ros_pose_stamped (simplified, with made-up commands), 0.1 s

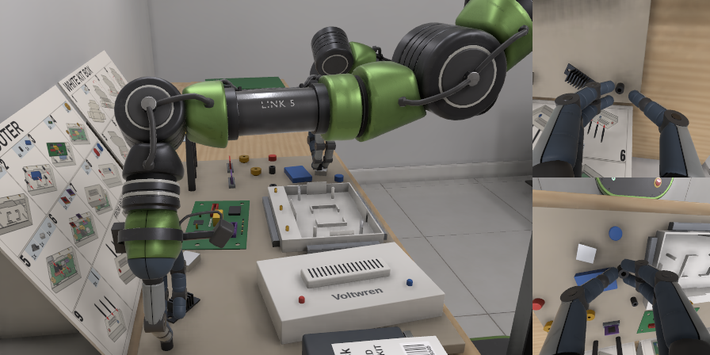R 424 -179 66, 2 16 -99, -12 98 16, 3, tips 0 -11 145, 12 8 146, -12 9 147. L 711 314 63, -2 -10 -99, 9 99 -10, 19, tips 0 19 145, 12 -17 147, -12 -17 147. Base. Camera 643 804 435, -10 -92 -38, -99 11 -1
right_pose: {position: {x: 0.4239, y: -0.1785, z: 0.0658}, orientation: {x: -0.057, y: 0.995, z: 0.082, w: 0.014}}
right_gripper: {position: 0.0029}
right_thumb: {thumb_x: 0.0000, thumb_y: -0.0115, thumb_z: 0.1448}
right_index: {index_x: 0.0115, index_y: 0.0082, index_z: 0.1460}
right_middle: {middle_x: -0.0115, middle_y: 0.0088, middle_z: 0.1466}
left_pose: {position: {x: 0.7106, y: 0.3143, z: 0.0625}, orientation: {x: -0.044, y: -0.998, z: 0.050, w: 0.010}}
left_gripper: {position: 0.0192}
left_thumb: {thumb_x: 0.0000, thumb_y: 0.0189, thumb_z: 0.1449}
left_index: {index_x: 0.0115, index_y: -0.0174, index_z: 0.1465}
left_middle: {middle_x: -0.0115, middle_y: -0.0174, middle_z: 0.1465}
base: {forward: 0.0000, left: 0.0000, turn_left: 0.000}

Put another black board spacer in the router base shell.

right_pose: {position: {x: 0.4411, y: -0.1098, z: 0.0708}, orientation: {x: -0.115, y: 0.989, z: 0.092, w: 0.033}}
right_gripper: {position: 0.0000}
right_thumb: {thumb_x: 0.0000, thumb_y: -0.0042, thumb_z: 0.1419}
right_index: {index_x: 0.0115, index_y: 0.0033, index_z: 0.1441}
right_middle: {middle_x: -0.0115, middle_y: 0.0034, middle_z: 0.1445}
left_pose: {position: {x: 0.7156, y: 0.3134, z: 0.0598}, orientation: {x: -0.048, y: -0.998, z: 0.051, w: 0.005}}
left_gripper: {position: 0.0189}
left_thumb: {thumb_x: 0.0000, thumb_y: 0.0192, thumb_z: 0.1450}
left_index: {index_x: 0.0115, index_y: -0.0172, index_z: 0.1462}
left_middle: {middle_x: -0.0115, middle_y: -0.0172, middle_z: 0.1462}
base: {forward: 0.0001, left: -0.0002, turn_left: 0.000}
